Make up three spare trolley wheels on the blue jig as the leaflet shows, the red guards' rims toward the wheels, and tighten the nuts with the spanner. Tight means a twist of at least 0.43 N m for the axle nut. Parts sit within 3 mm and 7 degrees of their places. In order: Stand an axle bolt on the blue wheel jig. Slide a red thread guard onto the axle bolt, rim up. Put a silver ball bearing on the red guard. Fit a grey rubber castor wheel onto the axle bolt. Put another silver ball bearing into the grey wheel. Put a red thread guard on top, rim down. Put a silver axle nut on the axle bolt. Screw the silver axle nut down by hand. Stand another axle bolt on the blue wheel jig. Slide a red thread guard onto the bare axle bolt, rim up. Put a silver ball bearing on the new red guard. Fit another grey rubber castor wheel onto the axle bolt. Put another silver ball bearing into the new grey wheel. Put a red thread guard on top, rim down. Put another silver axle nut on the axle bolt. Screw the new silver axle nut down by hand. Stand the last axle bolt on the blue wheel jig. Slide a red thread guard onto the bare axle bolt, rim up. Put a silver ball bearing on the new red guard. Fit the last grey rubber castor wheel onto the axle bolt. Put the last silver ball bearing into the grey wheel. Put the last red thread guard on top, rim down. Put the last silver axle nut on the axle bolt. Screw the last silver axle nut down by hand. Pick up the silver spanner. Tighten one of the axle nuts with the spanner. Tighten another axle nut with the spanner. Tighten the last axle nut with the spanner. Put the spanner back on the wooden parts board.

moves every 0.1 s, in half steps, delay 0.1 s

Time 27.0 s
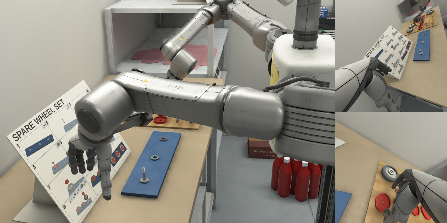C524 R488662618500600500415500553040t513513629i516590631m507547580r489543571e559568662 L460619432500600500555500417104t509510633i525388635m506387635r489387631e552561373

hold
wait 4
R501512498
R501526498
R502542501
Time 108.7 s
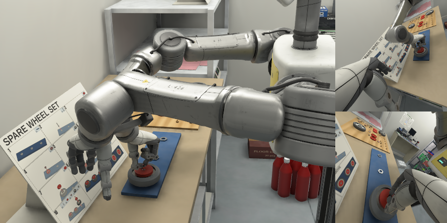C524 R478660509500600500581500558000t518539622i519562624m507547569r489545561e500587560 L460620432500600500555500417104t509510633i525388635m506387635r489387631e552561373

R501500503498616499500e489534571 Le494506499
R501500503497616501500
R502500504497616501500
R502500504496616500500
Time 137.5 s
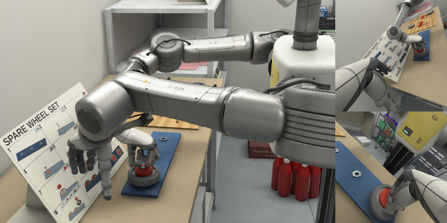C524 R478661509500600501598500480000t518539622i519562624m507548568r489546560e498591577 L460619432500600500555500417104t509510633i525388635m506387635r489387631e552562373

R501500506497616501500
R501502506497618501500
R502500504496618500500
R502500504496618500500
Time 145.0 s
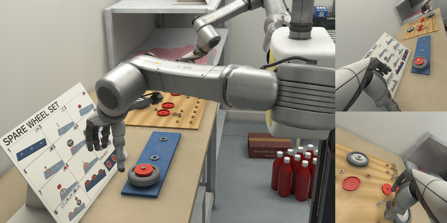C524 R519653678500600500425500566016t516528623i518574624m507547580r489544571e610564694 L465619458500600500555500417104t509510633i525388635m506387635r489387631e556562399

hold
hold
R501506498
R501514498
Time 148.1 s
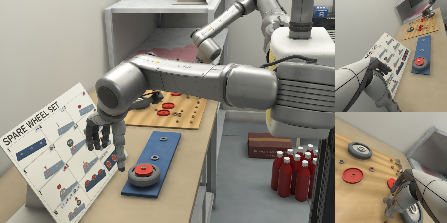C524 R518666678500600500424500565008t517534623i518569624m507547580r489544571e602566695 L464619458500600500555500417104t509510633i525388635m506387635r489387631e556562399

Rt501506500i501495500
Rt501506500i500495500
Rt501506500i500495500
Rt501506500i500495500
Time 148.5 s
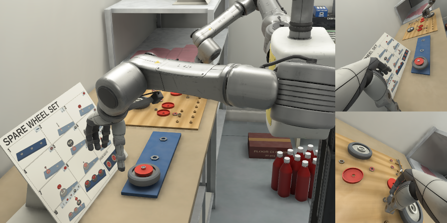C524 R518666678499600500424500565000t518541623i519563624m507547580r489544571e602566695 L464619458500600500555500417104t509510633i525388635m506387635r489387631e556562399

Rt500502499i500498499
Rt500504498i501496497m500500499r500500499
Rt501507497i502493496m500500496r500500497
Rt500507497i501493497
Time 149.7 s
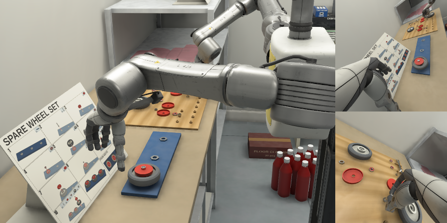C524 R518664678499600500424500565000t518543622i519562624m507547570r489545563e603565695 L464619458500600500555500417104t509510633i525388635m506387635r489387631e556562399

R491472454t500506498m500501498r500501498
R485480429
R481490413e413490493
R479498405502500501500e394490489
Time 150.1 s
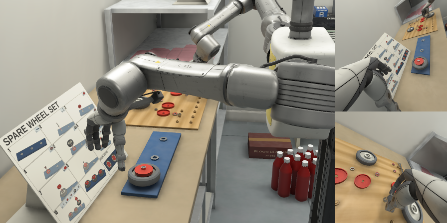C524 R515660665499600500424499565000t518543622i519562624m507548568r489546561e594564694 L465619458500600500555500417104t509510633i525388635m506387635r489387631e556562399

R481498406e386492479
R481500406
R481498406
R482500407500500500500
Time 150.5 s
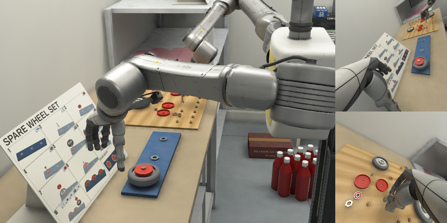C524 R511660646499600501424498565000t518543622i519562624m507548568r489546561e571563690 L464619458500600500555500417104t509510633i525388635m506387635r489387631e556562399

R482500407
R480500407t500506497m500500499r499501499
R480500407502500501500e384508433
R480498407
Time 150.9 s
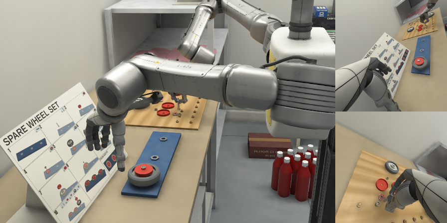C524 R506660627498600502425498566000t518543622i519562624m507548568r489547560e548565679 L464619458500600500555500417104t509510633i525388635m506387635r489387631e556562399

R481498406
R482500407
R481500409499500502500
R481500409
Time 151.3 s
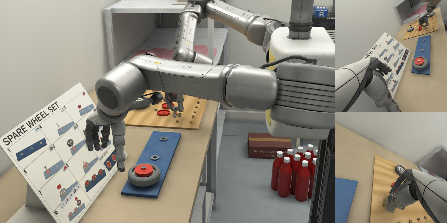C524 R501660608498600502425497566000t518543622i519562624m507548568r488547560e528568664 L464620457500600500555500417104t509510633i525388635m506387635r489387631e556561399

R481500409t500506498i501493497
R481498409e440512407
R481498409501500503500
R481498409
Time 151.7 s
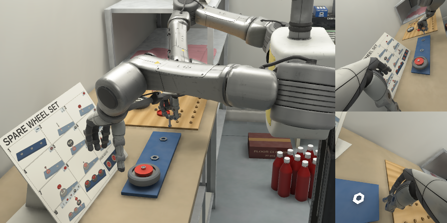C524 R497660589497600503425496566000t518543622i519562624m507548568r488547560e515570645 L464620457500600500555500417104t509510633i525388635m506387635r489387631e556562399

R481498409
R482492411
R482484411499500502500
R483474414
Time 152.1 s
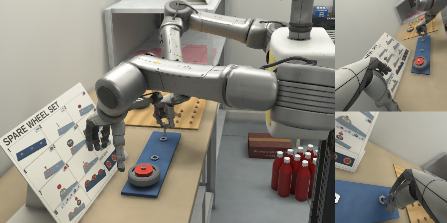C524 R492659570497600503425495566000t518543622i519562624m507548568r488547560e508572627 L464620457500600500555500417104t509510633i525388635m506387635r489387631e556562399

R483468414t500506498
R482470416499500502500t500506498e490484417
R483476417t500506498e497470406
R486486428501500503500t500506498e498480419
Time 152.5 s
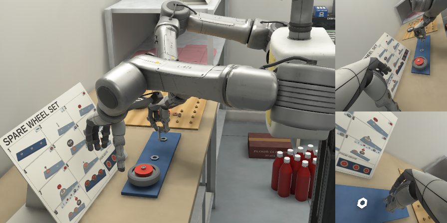C524 R488654552496600504425495566000t518543622i519562624m507548568r488547560e505568610 L464619457500600500555500417104t509510633i525388635m506387635r489387631e556561399

R490494440t500506498e498496438
R494498461t500506498
R497498479t500507498
R498498492t500507498
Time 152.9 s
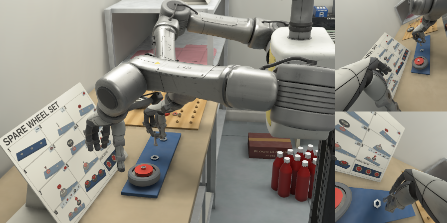C524 R486653543495600504426494566000t518543622i519562624m507548568r488547560e505568601 L464620457500600500555500417104t509510633i525388635m506387635r489387631e556561399

Rt500506498
R503500499t500506497
R503500499t500506497
Rt500506498
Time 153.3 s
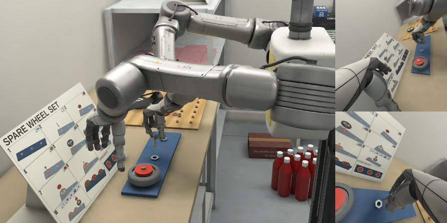C524 R486653542495600504425494566000t518543622i519562624m507548568r488547560e505568600 L464620457500600500555500417104t509510633i525388635m506387635r489387631e556561399

Rt500506498
Rt500506498
Rt500506498
Rt500506498
Rt500506498
R502498504t500506498
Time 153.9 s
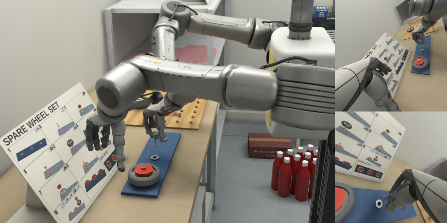C524 R486653542495600504425494566000t518543622i519562624m507548568r488547560e505568600 L464620457500600500555500417104t509510633i525388635m506387635r489387631e556561399

Rt500506498
R504498505t500507498
Rt500507498
Rt500506497
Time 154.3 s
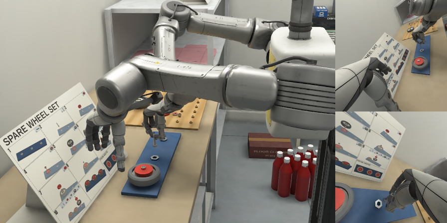C524 R486653542495600504425494566000t518543623i519562624m507548568r488547560e505568601 L464620457500600500555500417104t509510633i525388635m506387635r489387631e556561399

R502498501t500506497
Rt500506497
Rt499506498
Rt499506498
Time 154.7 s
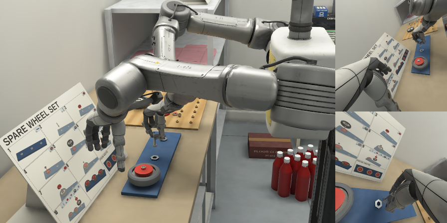C524 R486653542495600504425494566000t518543622i519562624m507548568r488547560e505568601 L464620457500600500555500417104t509510633i525388635m506387635r489387631e556561399

Rt499506498
Rt499506498
R502504501t499506498
R502520501501494498500t499506498
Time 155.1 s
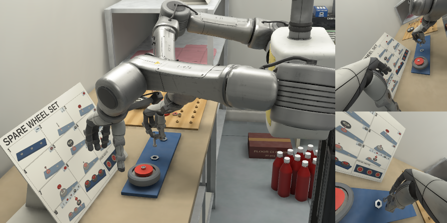C524 R486654542495600504425494566000t518543622i519562624m507548568r488547560e505568601 L464620457500600500555500417104t509510633i525388635m506387635r489387631e556561399

R499534502501490498500t499506498
R498540503500488500500t499507498
R498538503497490501500t499507497
R501528503t499507497
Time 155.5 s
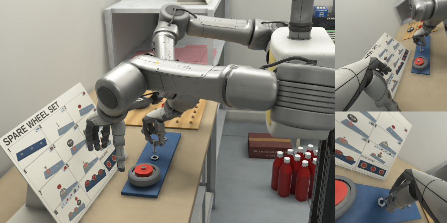C524 R485661542496600504421494561000t518543623i519562624m507548568r488547560e504572601 L464620457500600500555500417104t509510633i525388635m506387635r489387631e556561399

R502518501t499506497
R502514501t499506498
R502510501t499506498
Rt499506498
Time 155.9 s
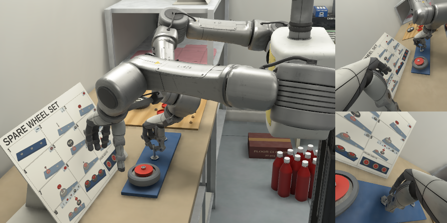C524 R485665542496600503420495560000t518543622i519562624m507548568r488547560e504575600 L464620457500600500555500417104t509510633i525388635m506387635r489387631e556561399

R503500502t499507498
Rt499507498
Rt499506497
Rt500504498i501496498
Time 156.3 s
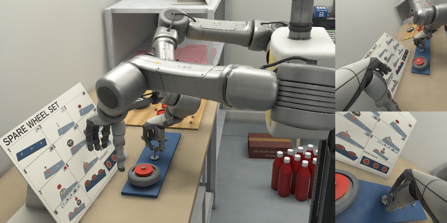C524 R485665542496600503420495560000t518543623i519562624m507548568r488547560e504575600 L464620457500600500555500417104t509510633i525388635m506387635r489387631e556561399

R502500501500502500500t500501500i500499500
Rt500499500i500501500
R502498501t500499500
Rt500499500i500501500
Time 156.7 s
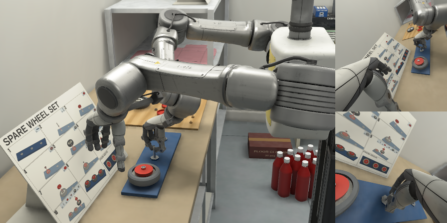C524 R485665542496600503421495561000t518541623i519563624m507548568r488547560e504575600 L464620457500600500555500417104t509510633i525388635m506387635r489387631e556561399

Rt500499500i500501500
R502496501t499496500i499505500
Rt499491500i499507500m500499506r500498505
R502488504t498489500i499510500m500498508r501497507
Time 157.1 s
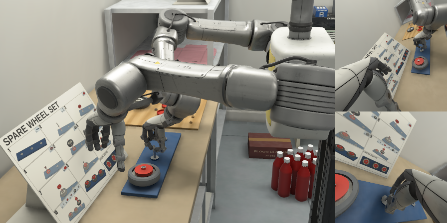C524 R485665542496600503421495561005t517537623i518568624m507548569r488546561e504575600 L464620457500600500555500417104t509510633i525388635m506387635r489387631e556561399

R504474509t498488500i499510500m500499509r501498508
R505464529500498500500t498489500i499510500m500500506r500499506
R507462565500494500500t498489500i499510502m499501504r500500504
R507468596501486498500t498489503i499510505
